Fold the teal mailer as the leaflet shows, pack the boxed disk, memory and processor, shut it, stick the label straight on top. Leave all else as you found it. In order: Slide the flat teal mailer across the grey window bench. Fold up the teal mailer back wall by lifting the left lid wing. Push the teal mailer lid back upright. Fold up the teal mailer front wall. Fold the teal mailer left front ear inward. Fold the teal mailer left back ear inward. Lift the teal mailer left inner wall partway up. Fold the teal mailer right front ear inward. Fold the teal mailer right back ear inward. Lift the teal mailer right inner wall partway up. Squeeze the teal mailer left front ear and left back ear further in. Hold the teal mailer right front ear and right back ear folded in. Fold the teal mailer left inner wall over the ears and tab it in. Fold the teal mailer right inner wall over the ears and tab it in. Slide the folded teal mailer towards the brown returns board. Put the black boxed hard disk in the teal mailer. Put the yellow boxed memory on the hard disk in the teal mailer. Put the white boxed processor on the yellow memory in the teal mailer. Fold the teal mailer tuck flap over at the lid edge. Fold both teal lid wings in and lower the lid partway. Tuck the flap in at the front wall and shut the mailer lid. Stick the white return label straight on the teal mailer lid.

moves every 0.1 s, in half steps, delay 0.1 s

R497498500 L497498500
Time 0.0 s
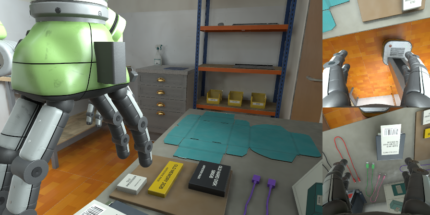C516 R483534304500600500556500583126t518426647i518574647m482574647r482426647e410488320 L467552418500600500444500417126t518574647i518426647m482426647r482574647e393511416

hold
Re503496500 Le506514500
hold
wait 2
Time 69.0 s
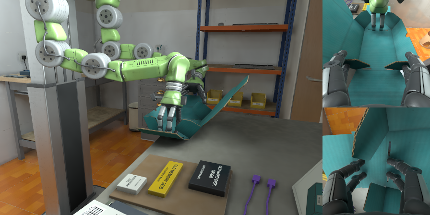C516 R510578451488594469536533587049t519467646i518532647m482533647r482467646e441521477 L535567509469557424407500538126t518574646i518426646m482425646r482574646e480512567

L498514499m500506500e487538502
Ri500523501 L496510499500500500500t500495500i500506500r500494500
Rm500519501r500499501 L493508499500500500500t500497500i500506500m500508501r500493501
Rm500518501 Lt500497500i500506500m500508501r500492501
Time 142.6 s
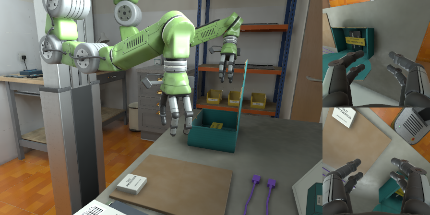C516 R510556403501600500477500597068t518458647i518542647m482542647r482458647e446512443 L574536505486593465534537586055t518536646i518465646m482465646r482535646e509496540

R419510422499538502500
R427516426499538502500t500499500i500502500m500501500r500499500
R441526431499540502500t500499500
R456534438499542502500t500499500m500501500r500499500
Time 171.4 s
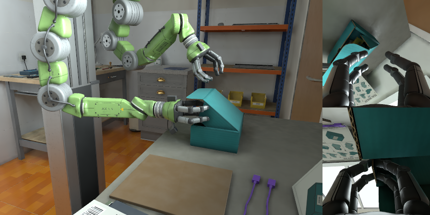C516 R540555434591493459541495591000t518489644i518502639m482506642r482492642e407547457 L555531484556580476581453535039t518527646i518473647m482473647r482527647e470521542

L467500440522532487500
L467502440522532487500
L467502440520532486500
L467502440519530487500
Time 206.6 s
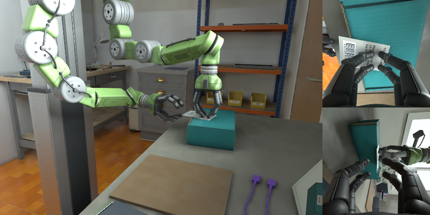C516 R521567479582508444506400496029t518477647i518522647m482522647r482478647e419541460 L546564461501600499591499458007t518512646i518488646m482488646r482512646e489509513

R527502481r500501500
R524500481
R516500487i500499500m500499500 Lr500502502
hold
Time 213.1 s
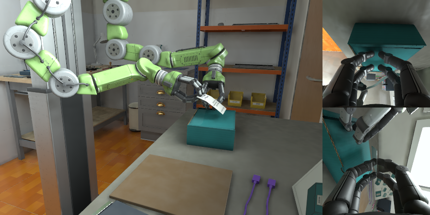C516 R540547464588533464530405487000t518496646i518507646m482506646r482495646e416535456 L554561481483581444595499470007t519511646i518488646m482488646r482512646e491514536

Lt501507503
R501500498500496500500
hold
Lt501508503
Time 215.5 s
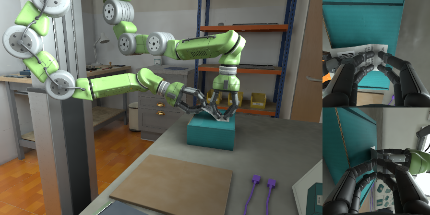C516 R542557462589534471532406490000t518496646i518507646m482506646r482495646e414536455 L560563457497600501595503469006t518510646i518488646m482488646r482511646e502501505

Lt500503501
hold
Lt500504502m500500501
Rt500511494i500485492m500489495r500509496 Lr500503502
Rt500505498i500493497m500495498r500504498
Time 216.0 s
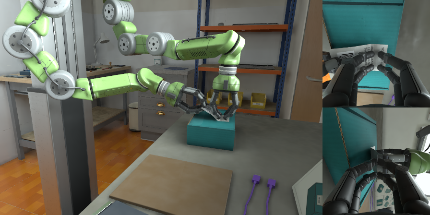C516 R542557462589534471532406490000t518496646i518507646m482507646r482495646e414536455 L560564457498600501595502469006t518510646i518488646m482488647r482511646e502501505

Rt500499500i500501500m500501500r500499500 Lt500505502
Rt500499500i500501500m500501500 Lt500505503r500504502
Rt500498500i500502500m500502500r500498500 Li500499501
Rt500498500i500502500m500502500r500498500
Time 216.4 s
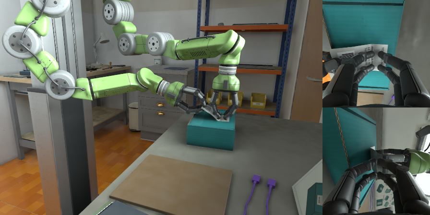C516 R542557462590534471532406490000t518494647i518509647m482508646r482493646e414536455 L560563457498600501595502469006t518511646i518488646m482488647r482511646e502501505

Rt500495500i500504500m500504500r500495500 Lt501506503r500504502
Rt500487500i500510500m500510501r500487501
Rt500481499i500513500m500514500r500481500 Li500500499r500504502
Rt500482499i500510500m500510500r500481500 Lt500506502m500500499r500504502
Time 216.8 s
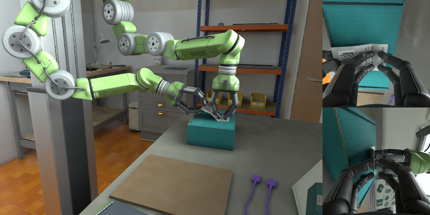C516 R542557462590534471532406490020t518482647i518517647m482517647r482483646e414536455 L560563457498600501595502469007t519511646i518488647m482488647r482511646e502501505

Rt500487499i500505500r500485500 Lr500505502
Rt500492499i500499500m500501500 Lt500507502
Rt500505499i500493498m500494498r500503500
Rt500513498i500487496m500488496r500511498
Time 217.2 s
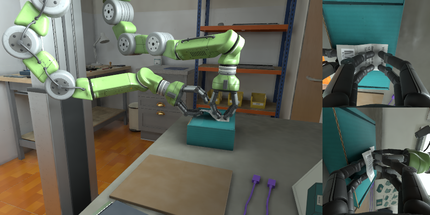C516 R542556462590534471532406490036t518469645i518521647m482522646r482473645e414536455 L560563457498600501595502469007t519511646i518488646m482488646r482512646e502501505

Rt500517497i500484494m500483494r500517496 Lt500507503i500500501
R499500502t500511498m500488496r500514496
R495500503t500504500i500494499m500494499r500509498
R490498505t500500501i500501502m500501502r500503500 Lt500508503
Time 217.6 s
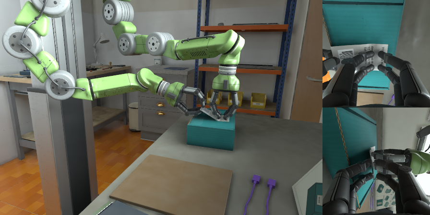C516 R542557462590534471532406490004t518485643i518505641m482506641r482487644e414536455 L560563457498600501595502469007t519510646i518488647m482488646r482511646e502501505

R489496506t500499502i500504503m500504503r500500501
R488496508t500499501i500504503m500504503r500500501 Lr500506503
R488496508i500503502m500503502r500500501 Lt499509504
R488498508t500502500i500502502m500502502 L496516505r500507503
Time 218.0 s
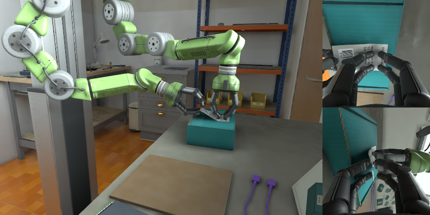C516 R541557463590534471532406490012t518481646i518509645m482510645r482483647e413536454 L560563457498600501595502469007t519510646i518488647m482488646r482511646e502501505

R488498508i500502501m500502501r500501499 Lt499510504
R487496509t500503499
R485496508t500503499r500503499 Lt499511504r500508503
Lr500508503
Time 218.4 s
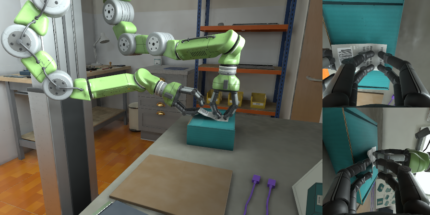C516 R539557464590534471532406490014t518481647i518511646m482511646r482482647e411536454 L560563457498600501595502469007t518511646i518488647m482488646r482511646e502501505

Rr500503499 Lt500511504
Rm500500501 Lr500508503
Ri500506501m500506501r500502499 Lt500512504
Rt500494500i500512501m500511501r500496499 Lt500512503
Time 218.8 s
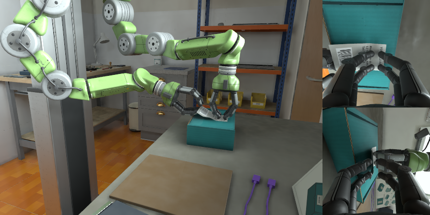C516 R539557464590534471532406490012t518483646i518511646m482512646r482481648e411536454 L560563457498600501595502469007t518511647i518488647m482488646r482512647e502501505

Lr500508503
R496500502
R495500503
R493502505 Lt501509503
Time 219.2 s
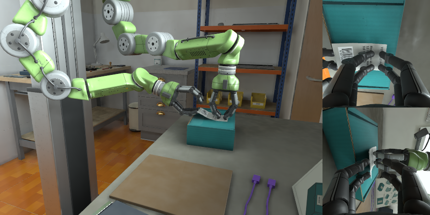C516 R537557465590534471532406490029t518477646i518523647m482522647r482478647e410536453 L560563457498600501595502470010t518513647i518488647m482488646r482513647e502501505

R492502503 Lt501508503
R492502503
R493502502 Lr500507502
R496500502 Lt500507502
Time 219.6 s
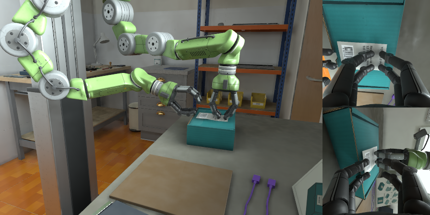C516 R536557465590534471532406490030t518477646i518523647m482522647r482477647e409536453 L560563456498600500595502469010t519514647i518488647m482488646r482513647e502501505

hold
Lt500506502r500506502
Lr500505501
R500500500t500498500i500502500m500502500r500498500 L498516506t500498500i500506498m500504499r500496499
R477492490502500504500t500497500i500503500m500503500r500497500 L498500506t500494498i500511495m500509496r500490496
R450482475503500508500t500498500i500501500m500502500r500498500 L495482506t500493498i500511495m500510496r500489496
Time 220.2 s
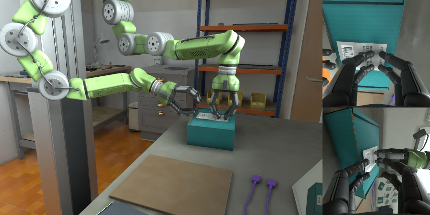C516 R535557465590534471532406490031t518476646i518524647m482523647r482477647e408536452 L560563456498600501595502469006t518512646i518491646m482490646r482512646e502501505

R443478453504500514500t500496500i500504500m500504500r500496500 L484472510498500499500t500501501i500495501m500496501r500502501
R451480434504500514500t500499500i500502500m500502500r500498500 L467474514497500492500i500492503m500494503
R462482425504500514500t500496500i500505500m500505500r500495500 L455490519498500490500r500505502
R467484422504502514500t500499500i500502500m500502500r500498500e466494515 L455500519498500493500e474514515
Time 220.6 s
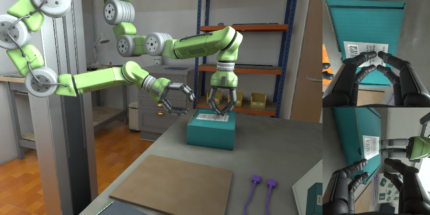C516 R525554454586543473541410487038t518473646i518527647m482527647r482473647e396531450 L556560458501600500595499469006t518512646i518490646m482489646r482510646e495504509

R472484420504502514500t500495500i500505500m500505500r500495500 L471512512
R474484420505502515500t500498500i500501500m500501500r500499500 L488522505
R483478422506500518500t500493500i500506500m500506500r500494500 L499528502
R494468424506500524500t500499500i500501500m500502500r500499500 L500528500e501524498
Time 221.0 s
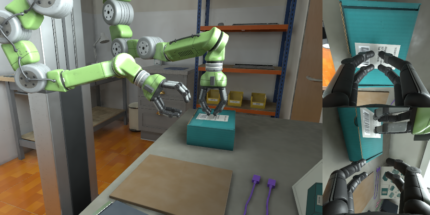C516 R519550438581553474550415483045t518469646i518531647m482530647r482469647e393528456 L551562460503600499595497469008t518512646i518488647m482488647r482512646e492506511

R506458426508500528500t500494500i500507500m500507500r500494500 L500518503
R513454430509500532500t500499500i500502500m500502500r500498500 L497514503
R519452429511500533500t500494500i500507500m500507500r500493500 L499500502
R519452432511500533500t500490500i500511500m500511500r500489500 L497482503
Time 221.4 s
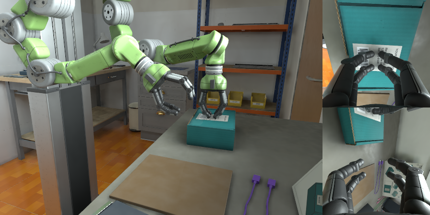C516 R520542423569569478566428479055t518465646i518535647m482535647r482465647e410523456 L551564460503600499595497469008t518512646i518488646m482489646r482512646e492508511

R512464452506500524500t500485500i500516500m500516500r500484500 L488472505
Rt500487500i500514500m500514500r500486500 L472472511
R492496501500502503500 L461486514500500497500
L460498516498500496500
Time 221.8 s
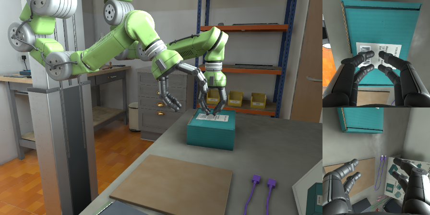C516 R523537414559579481575438476083t518451647i518549647m482549647r482451647e420519452 L550560461503600499595497469008t518512647i518488647m482488647r482512646e490507512

L472512511498500496500
L489522504
L500528500
L503528500
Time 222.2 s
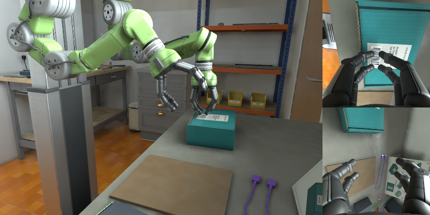C516 R522537415559579481575438476089t518448647i518553647m482553647r482447647e420519452 L544562463505600498595494469008t518512647i518488647m482488647r482512646e484510515

L502518501
R497498503 L497514503
hold
hold
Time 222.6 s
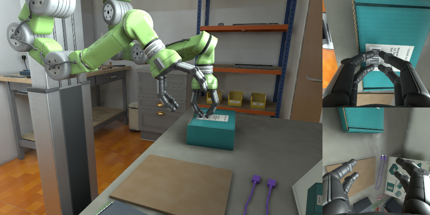C516 R522537415559579481575438476089t518448647i518553647m482553647r482447647e420519452 L544564462506600498595494469008t518513647i518489646m482489646r482512646e485511515

Lt500499500i500499501
Lm500499501
L497504503
L497484503m500499501
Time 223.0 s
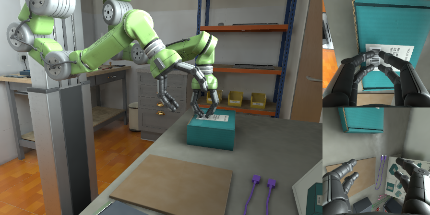C516 R522537415559579481575438476089t518448647i518553647m482553647r482447647e420519452 L544564462505600498595494469008t518512647i518489646m482489646r482512646e485511515

L502462513500498500500t500505500i500493501m500493501r500505500
L508440533498494496500t500506500i500493500m500493500r500506500
L511438560497490495500t500504500i500496500m500496500r500503500
L516442580495488493500t500506500i500494500m500494500r500507500
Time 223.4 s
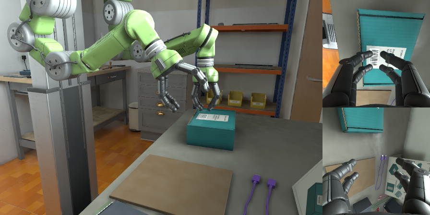C516 R523537414559579481575438476089t518448647i518553647m482553647r482447647e420519452 L546556466507600498596493472017t518517647i518483647m482483647r482516646e484509517

L521448592495486493500t500504500i500496500m500496500r500504500
L525450596497484492500t500508500i500492500m500492500r500509500
L527452594497484492500t500503500i500497500m500497500r500503500
L525452593497484492500t500507500i500493500m500493500r500507500
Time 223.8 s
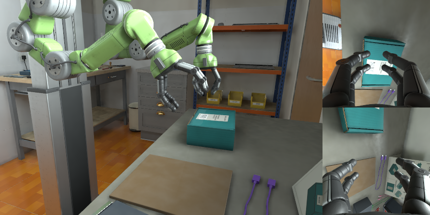C516 R522537415559579481575438476089t518448647i518553647m482553647r482447647e420519452 L550545485513599495598487482030t518523647i518477647m482477647r482523646e481507526

L524452592495484493500t500503500i500497500m500497500r500503500
L522450593497484492500t500508500i500492500m500492500r500508500
L519458579498486493500t500511500i500488500m500488500r500512500
L510476546t500515500i500484500m500484500r500516500
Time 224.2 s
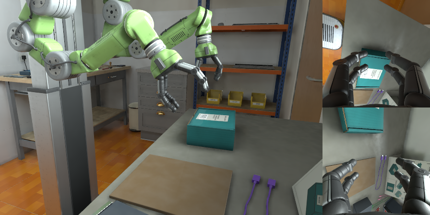C516 R522537415559579481575438476089t518448647i518553647m482553647r482447647e420519452 L556535505520598493598480495048t518532647i518469647m482469647r482531647e479506535

Lt500517500i500482500m500482500r500518500
Lt500516500i500483500m500483500r500517500
Lr500511500e514534493
Le514534493
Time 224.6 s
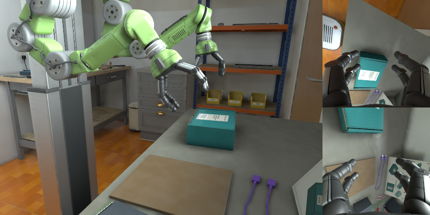C516 R522537415559579481575438476089t518448647i518553647m482553647r482447647e420519452 L557534507520598494598480496084t518550647i518451647m482451647r482550647e480506535

hold
L496500499
hold
hold
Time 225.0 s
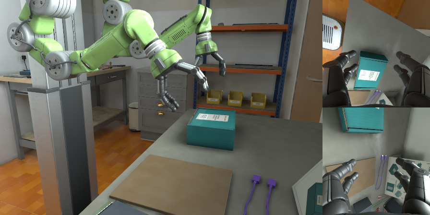C516 R522537415559579481575438476089t518448647i518553647m482553647r482447647e420519452 L557534507520598494598480496090t518553647i518447647m482447647r482552647e479506535

L497498500
hold
hold
hold
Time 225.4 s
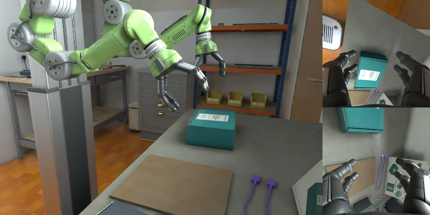C516 R522537415559579481575438476089t518448647i518553647m482553647r482447647e420519452 L557534507520598494598480496090t518553647i518447647m482447647r482552647e479506535

hold
hold
hold
hold
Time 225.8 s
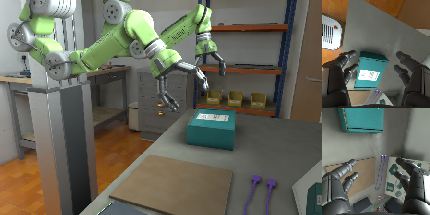C516 R522537415559579481575438476089t518448647i518553647m482553647r482447647e420519452 L557534507520598494598480496090t518553647i518447647m482447647r482552647e479506535

done
